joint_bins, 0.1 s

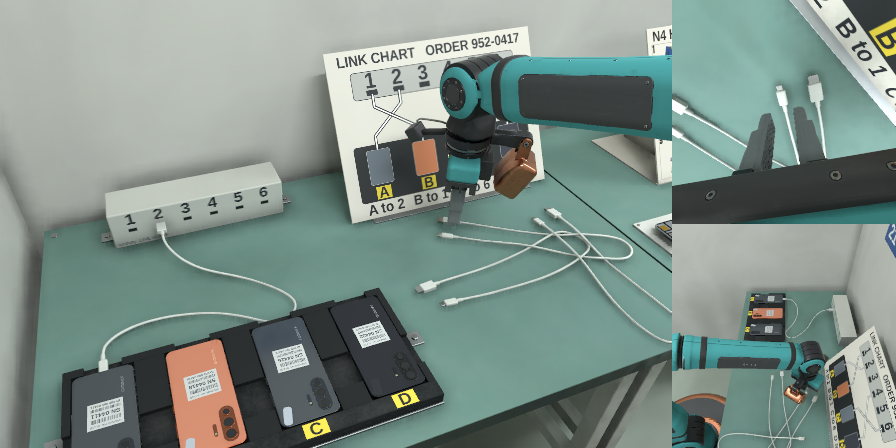R joints -14 -5 113 0 71 134, 578 133 878, 0 0 -100, 87 -50 0, 22. Camera -71 547 1433, 75 -23 -62, -30 -96 0

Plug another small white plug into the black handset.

128 129 131 128 124 128 50
